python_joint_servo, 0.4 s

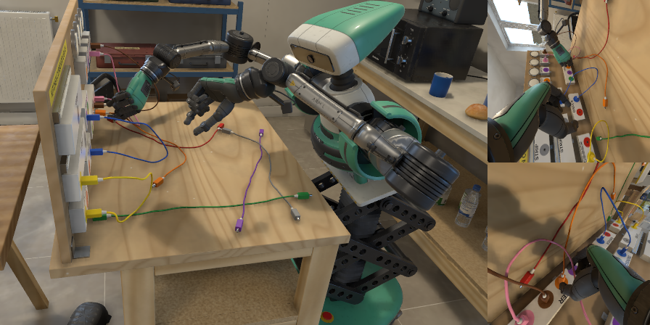R joints 128 45 -99 88 86 -42 -75, 752 -154 64, 87 -19 -45, -1 91 -41, 18, tips 15 24 124, 15 70 125, 6 43 74, -10 40 66, -21 39 60. L joints 150 69 -99 120 93 -53 -29, 571 174 167, 69 17 -70, -28 96 -5, 18, tips 15 -23 124, 15 -70 125, 6 -43 74, -10 -40 66, -21 -39 59. Torso joints 88. Base. Camera 715 1016 569, -26 -83 -50, -96 25 9
right.servo_j([2.228, 0.781, -1.729, 1.536, 1.504, -0.738, -1.305])
right.gripper.move(0.018)
right.move_thumb(0.015, 0.024, 0.124)
right.move_index(0.015, 0.070, 0.125)
right.move_middle(0.006, 0.043, 0.074)
right.move_ring(-0.010, 0.040, 0.066)
right.move_little(-0.021, 0.039, 0.060)
left.servo_j([2.625, 1.202, -1.723, 2.103, 1.617, -0.934, -0.506])
left.gripper.move(0.018)
left.move_thumb(0.015, -0.023, 0.124)
left.move_index(0.015, -0.070, 0.125)
left.move_middle(0.006, -0.043, 0.074)
left.move_ring(-0.010, -0.040, 0.066)
left.move_little(-0.021, -0.039, 0.059)
torso.move(0.088)
base.move(0.000, 0.000, 0.000)

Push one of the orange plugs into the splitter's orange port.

right.servo_j([2.224, 0.787, -1.727, 1.537, 1.506, -0.731, -1.312])
right.move_little(-0.021, 0.039, 0.059)
left.servo_j([2.635, 1.373, -1.657, 2.075, 1.708, -1.094, -0.694])
left.move_ring(-0.010, -0.041, 0.065)
left.move_little(-0.021, -0.039, 0.060)
